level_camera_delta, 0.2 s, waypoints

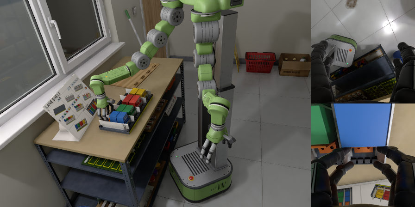R -409 882 1202, 4 100 -2, -33 0 -94, 49, tips 19 -31 146, 18 34 146, -18 29 146, -18 -28 146. L 200 814 761, 0 100 0, -81 0 -58, 126, tips 18 74 147, 18 -74 147, -18 -74 147, -18 74 147. Base. Camera 957, -6 56 83, 99 10 0

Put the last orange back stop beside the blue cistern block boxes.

R495500502502501505451t500526491i500463487m500464485r500537485 L499500500500500500500 B500500500
